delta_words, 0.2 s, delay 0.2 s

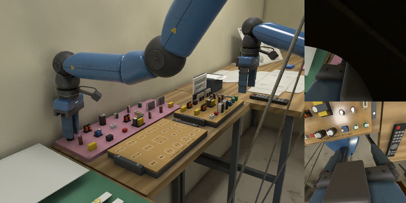R 364 289 951, 0 100 0, 61 0 79, 94. L -275 355 728, -9 100 2, 25 0 97, 24. Camera 382, -1 34 94, 100 4 0

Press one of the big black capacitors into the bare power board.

L right 28 up 42 near 9 cw 20 close 10
